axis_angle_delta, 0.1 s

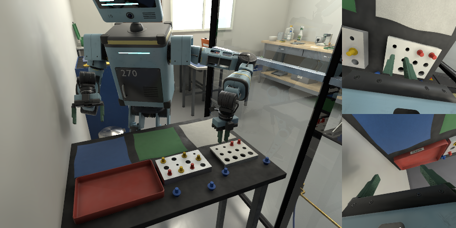R 432 -141 197, 63 22 -75, -34 94 -1, 110. L 333 480 82, -1 0 -100, -51 86 0, 24. Base. Camera 1165 374 629, -88 -15 -45, -17 99 -2

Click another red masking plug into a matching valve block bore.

right position: 0.0 0.0 0.0
left position: -2.4 2.6 0.0; rotation: -0.41 0.91 -0.02 0.1
